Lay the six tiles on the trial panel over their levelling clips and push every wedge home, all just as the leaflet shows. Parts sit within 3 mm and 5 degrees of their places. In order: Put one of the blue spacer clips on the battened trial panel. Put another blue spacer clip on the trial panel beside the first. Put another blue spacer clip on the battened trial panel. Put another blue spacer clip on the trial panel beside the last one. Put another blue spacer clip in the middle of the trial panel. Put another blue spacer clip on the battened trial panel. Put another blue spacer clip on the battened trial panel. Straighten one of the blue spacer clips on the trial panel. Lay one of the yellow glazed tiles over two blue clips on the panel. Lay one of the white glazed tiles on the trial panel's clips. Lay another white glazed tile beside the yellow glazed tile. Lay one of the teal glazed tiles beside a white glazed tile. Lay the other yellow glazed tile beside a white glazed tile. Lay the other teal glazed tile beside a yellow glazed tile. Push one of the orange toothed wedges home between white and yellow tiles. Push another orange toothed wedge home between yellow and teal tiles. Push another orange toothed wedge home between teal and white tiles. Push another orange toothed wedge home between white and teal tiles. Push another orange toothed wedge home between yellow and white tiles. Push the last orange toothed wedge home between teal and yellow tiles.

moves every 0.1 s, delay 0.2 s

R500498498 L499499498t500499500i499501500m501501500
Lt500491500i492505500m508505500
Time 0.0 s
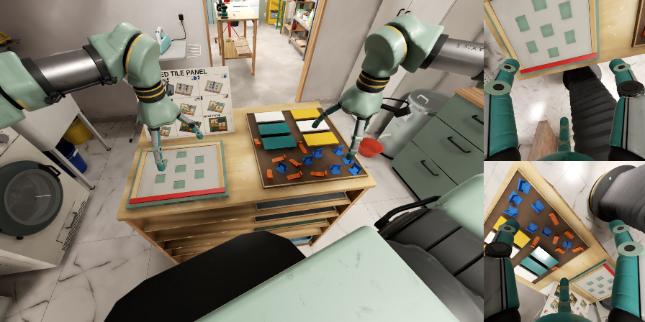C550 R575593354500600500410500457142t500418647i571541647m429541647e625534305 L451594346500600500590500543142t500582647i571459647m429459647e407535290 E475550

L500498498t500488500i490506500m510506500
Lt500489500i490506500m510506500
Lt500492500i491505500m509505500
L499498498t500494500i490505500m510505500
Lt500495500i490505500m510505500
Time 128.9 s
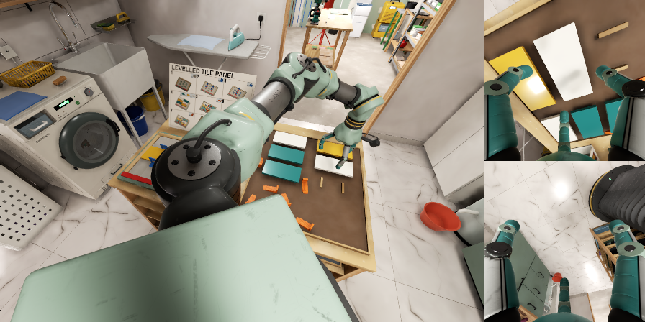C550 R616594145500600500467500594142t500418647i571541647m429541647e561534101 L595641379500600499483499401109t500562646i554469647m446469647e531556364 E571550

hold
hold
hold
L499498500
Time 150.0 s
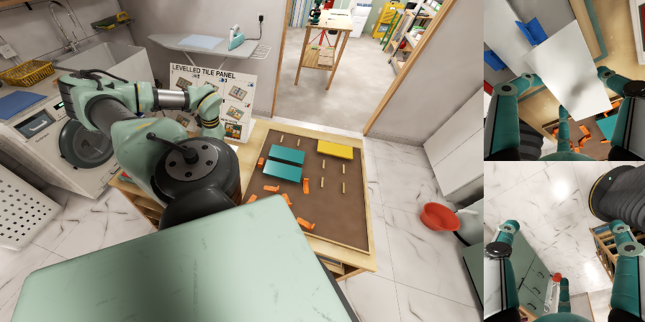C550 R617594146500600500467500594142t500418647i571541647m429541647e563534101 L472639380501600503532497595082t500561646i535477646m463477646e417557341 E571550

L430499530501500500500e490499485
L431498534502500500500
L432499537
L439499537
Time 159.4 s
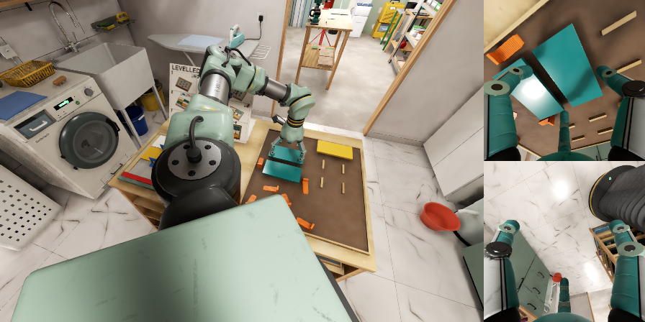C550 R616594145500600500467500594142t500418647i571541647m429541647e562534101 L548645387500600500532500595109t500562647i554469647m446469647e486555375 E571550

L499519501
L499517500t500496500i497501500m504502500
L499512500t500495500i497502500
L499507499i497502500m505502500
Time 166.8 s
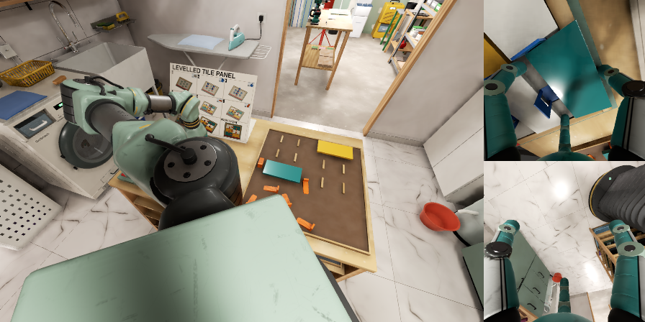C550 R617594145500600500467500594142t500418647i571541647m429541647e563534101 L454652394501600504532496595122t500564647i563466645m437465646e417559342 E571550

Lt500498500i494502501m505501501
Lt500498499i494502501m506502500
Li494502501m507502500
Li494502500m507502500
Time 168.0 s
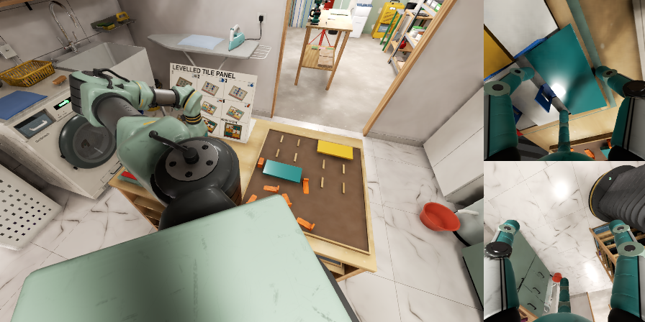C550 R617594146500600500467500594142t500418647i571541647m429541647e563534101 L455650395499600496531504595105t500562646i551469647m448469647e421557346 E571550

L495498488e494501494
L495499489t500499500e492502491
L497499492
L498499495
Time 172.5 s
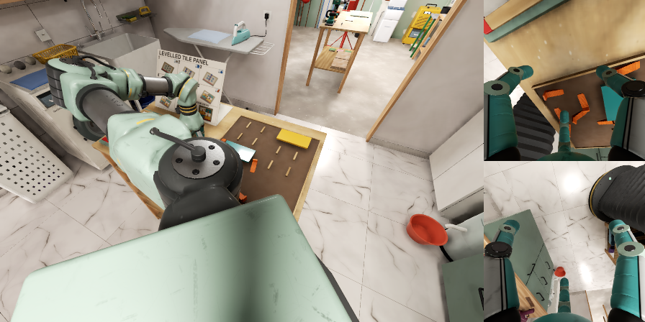C550 R616594146499600500467500594142t500418647i571541647m429541647e560534102 L452637390497600491531510595108t500563647i554469647m447469647e415549344 E571550

hold
hold
hold
hold
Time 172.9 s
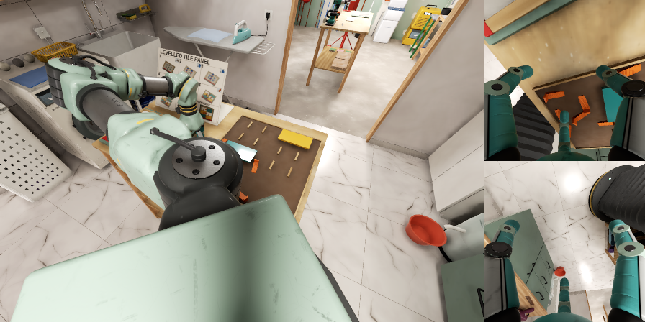C550 R617593145500600500467500594142t500418647i571541647m429541647e564534100 L453638389498600491531510595108t500563647i554469647m447469647e419549342 E571550

hold
hold
hold
hold
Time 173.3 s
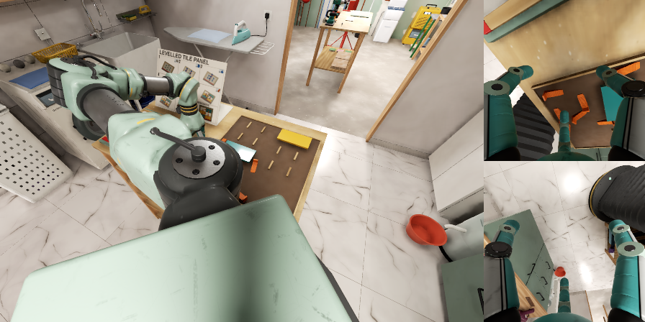C550 R617594146499600500467500594142t500418647i571541647m429541647e562534101 L453637390497600491531510595108t500563647i554469647m447469647e417549343 E571550

L506499501
L515499502
L529499505501501500500
L543499508501502499500
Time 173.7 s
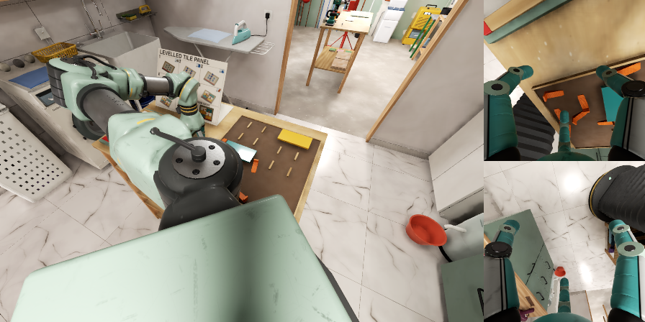C550 R617594146500600500467500594142t500418647i571541647m429541647e563534101 L454637390497600491531510595108t500563647i554469647m447469647e418549343 E571550

L558499512502503499500e530507530
L568498514502503499500e538509533
L574498515502503499500e547510537
L575498515502503499500e551507536
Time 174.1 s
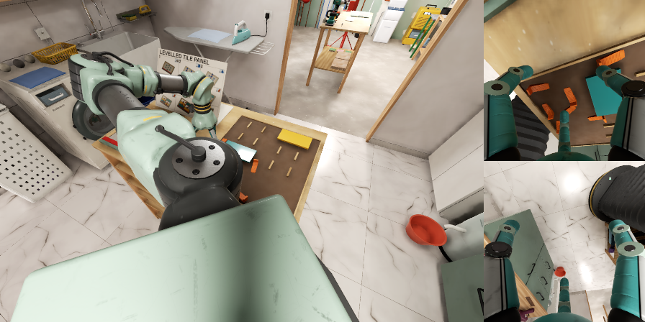C550 R617594146500600500467500594142t500418647i571541647m429541647e563534101 L468637393498600492533509594108t500563647i554469647m447469647e425550351 E571550

L576499515502503499500e557507534
L575499515502503499500
L575498515502504499500
L575498515502504499500
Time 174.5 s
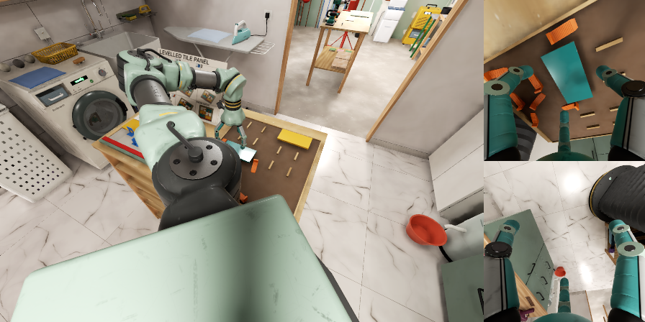C550 R617594145500600500467500594142t500418647i571541647m429541647e563534101 L495637399498600494537506593108t500563647i554469647m447469647e443553364 E571550

L575498515502503499500
L576499515502503499500
L575500515503503499500
L574503514503503499500
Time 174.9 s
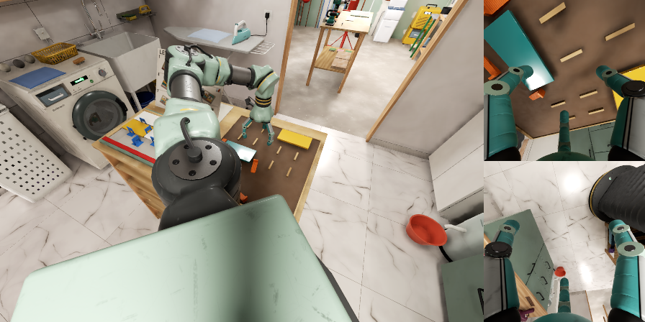C550 R617594145500600500467500594142t500418647i571541647m429541647e562534101 L523637405498600496541504591108t500563647i554469647m447469647e467554373 E571550

L566510513503503499500
L556517510502503499500
L539518507
L525515505
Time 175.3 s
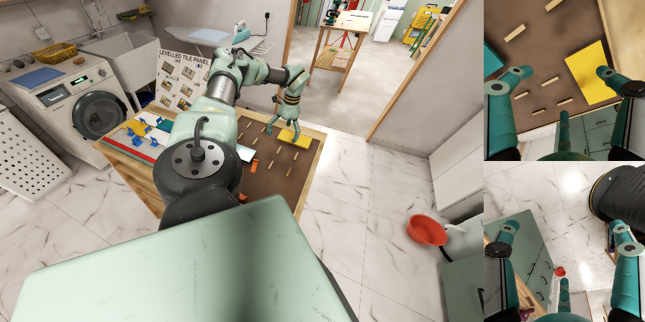C550 R616594145500600500467500594142t500418647i571541647m429541647e562534100 L550639410499600499544502590108t500563647i554469647m447469647e494557375 E571550

L511508503
L503503501501500499500
hold
L498498499
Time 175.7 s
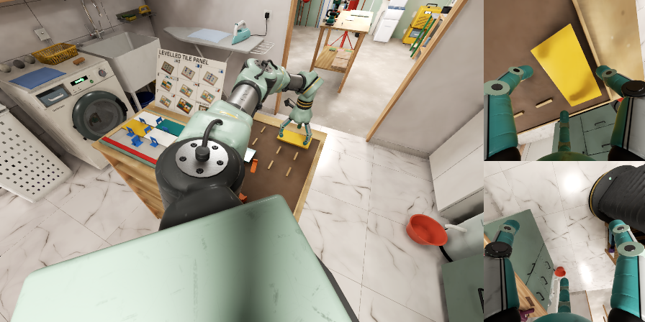C550 R616594145500600500467500594142t500418647i571541647m429541647e561534100 L561645413499600499546501589108t500563647i554469647m447469647e509562372 E571550

hold
hold
hold
L498507499500501500500
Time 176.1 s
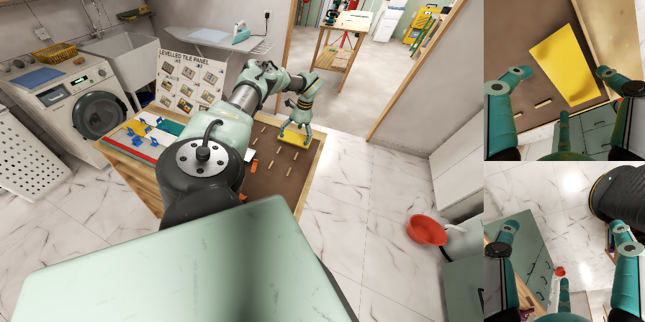C550 R616594145500600500467500594142t500418647i571541647m429541647e562534100 L562645413500600500546500589108t500563647i554469647m447469647e509562372 E571550

L496514499
L496519499
L498517499t500496500i497501500m503502500
L499512499t500495500i496502500m504502500
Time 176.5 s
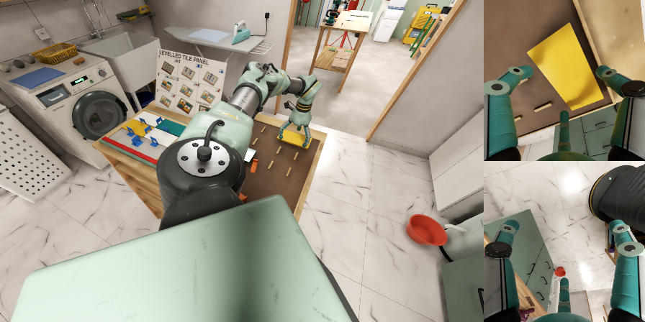C550 R616594145500600500467500594142t500418647i571541647m429541647e562534100 L561649413500600500547500588108t500563647i554469647m447469647e509564372 E571550

L499507499m504502500
L499503500t500501500i496502500m504502500
L499503499i496502500m504503500
Lm500501500
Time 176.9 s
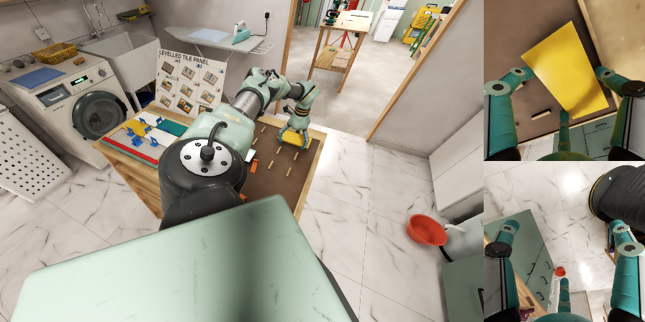C550 R616594145500600500467500594142t500418647i571541647m429541647e562534100 L561653413500600500547500588102t500560647i551470647m450471647e511567371 E571550

L499501499i496503500m499500500
hold
Li496503500
Li496503500
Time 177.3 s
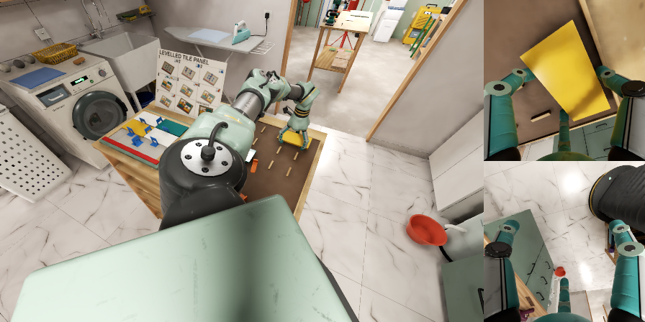C550 R616594145500600500467500594142t500418647i571541647m429541647e562534101 L561654413500600500547500588100t500561647i548472647m451471647e512568371 E571550

Lt500494500m505503500
Lt500487500i488508499m514508500
Lt500480499i480513497m522513498
Lt500479499i479514496m520513497
Lt500475497i481516495m517515496
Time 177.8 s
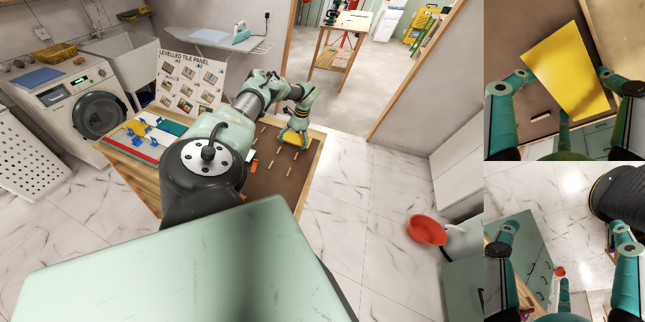C550 R616594145500600500467500594142t500418647i571541647m429541647e562534100 L561655413500600500547500588097t500560647i546473647m452472647e512568371 E571550

Lt500474497i486516496m511515497
L498497499t500476497i488517496
L497493499500499500500t500476498i489519496m509515497
L494487499500498500500e495490503
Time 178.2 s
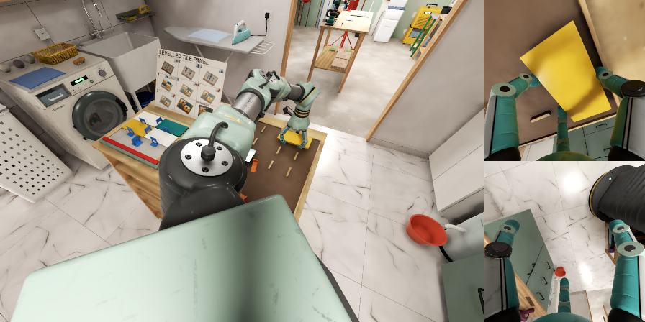C550 R616594145500600500467500594142t500418647i571541647m429541647e562534100 L561655413500600500547500588083t500559646i536473646m463474646e512568370 E571550

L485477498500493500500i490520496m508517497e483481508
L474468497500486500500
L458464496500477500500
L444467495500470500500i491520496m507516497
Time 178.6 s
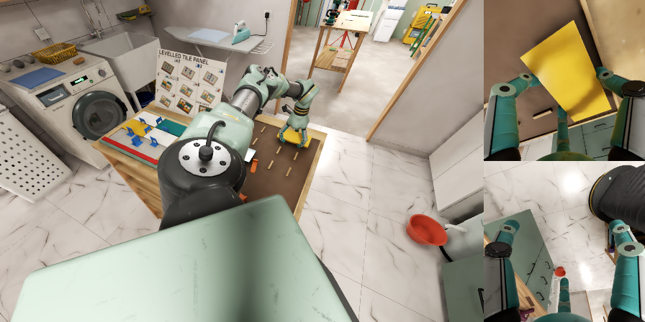C550 R616594145500600500467500594142t500418647i571541647m429541647e561534100 L560652413500600500545500589083t500559646i536474646m463474646e508564372 E571550

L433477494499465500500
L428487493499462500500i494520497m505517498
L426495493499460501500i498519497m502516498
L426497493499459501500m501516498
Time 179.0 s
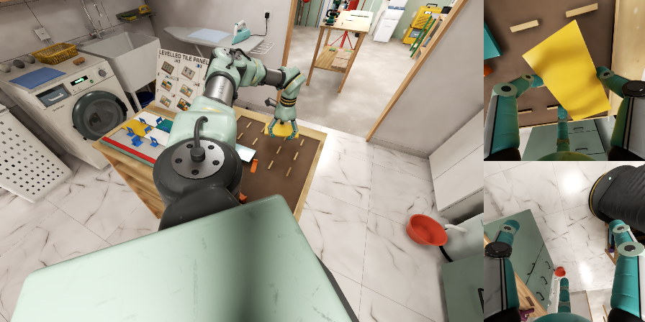C550 R616594145500600500467500594142t500418647i571541647m429541647e562534100 L541640411500600500511500599080t500560646i533476645m465475646e486556375 E571550

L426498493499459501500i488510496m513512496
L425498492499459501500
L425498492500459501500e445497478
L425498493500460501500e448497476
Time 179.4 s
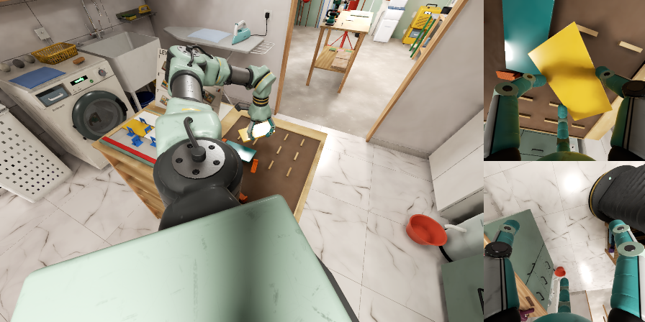C550 R616594145500600500467500594142t500418647i571541647m429541647e562534100 L515639409500600499461501592079t500561646i532478645m465476646e461554371 E571550

L426498493500460501500i494512498m509516497e450499473
L426498493500460501500e454498472
L426498493499459502500e458499471
L426498493499460502500e462499471
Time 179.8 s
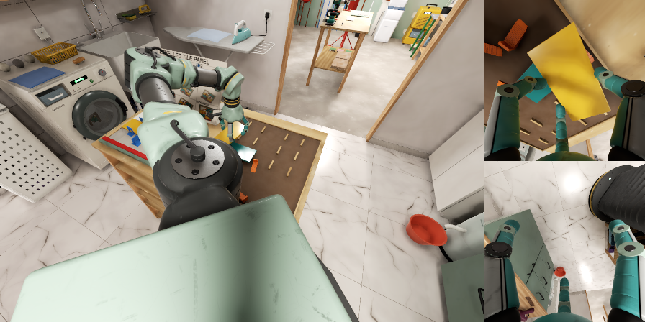C550 R617593145500600500467500594142t500418647i571541647m429541647e562534101 L487639407499600498420500560076t500559646i528476645m468473645e441552363 E571550

L426498493500460502500e465500470
L425498493500460502500i495513497m509517497e468500470
L425498493500459502500e471503470
L425498493500459502500e476503474
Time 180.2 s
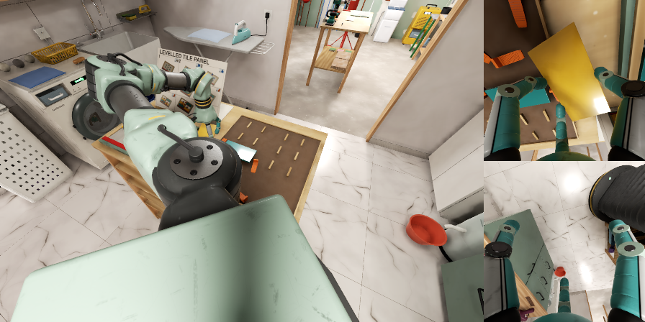C550 R617593145500600500467500594142t500418647i571541647m429541647e563534101 L461639404499600497401499513076t500559646i528476645m468473646e426552352 E571550

L426499493501460502500
L426498493501460502500i495514497m508518497
L426498493500460502500
L428498493500461502500
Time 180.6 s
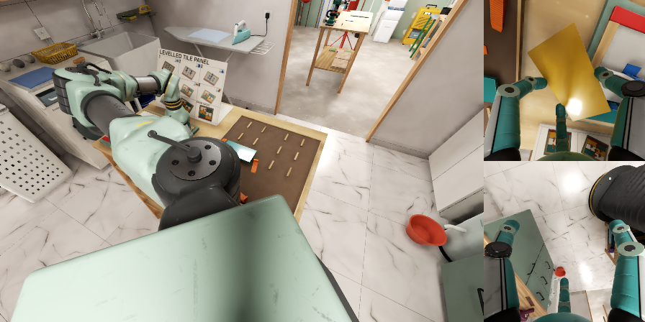C550 R617594146500600500467500594142t500418647i571541647m429541647e563534101 L434639402498600496408497462076t500559646i528476645m468473646e417554342 E571550

L436500494500466502500e496510493
L446502495501471503500e498512497
L462505496500479502500m507519497
L475507497500487502500
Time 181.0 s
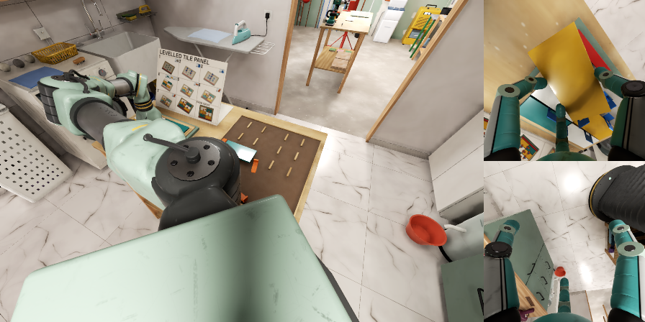C550 R617594146500600500467500594142t500418647i571541647m429541647e563534101 L407639400498600495437495423076t500559646i528476645m468473646e413556337 E571550

L488504499500494501500
Li496514497
hold
hold
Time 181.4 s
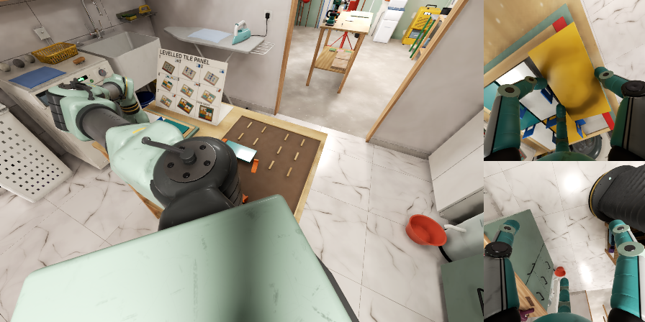C550 R617594145500600500467500594142t500418647i571541647m429541647e563534101 L397642398498600495453495412076t500559646i528476645m468474646e414560337 E571550

hold
Li497515497
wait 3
L498500500500498492500
L497502502500497485500
